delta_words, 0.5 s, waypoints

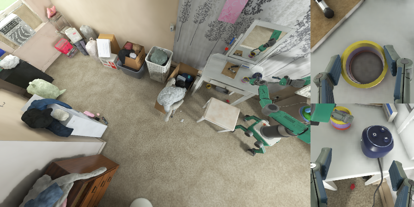R 1338 1219 722, -59 58 57, 70 0 72, 89. L 1136 1308 803, -21 62 76, 96 1 27, 67. Base. Camera 1771, -5 94 34, 100 6 0

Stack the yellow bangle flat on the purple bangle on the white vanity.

R right 0 tipaway 0 L down 1 away 1 open 21 B500500500
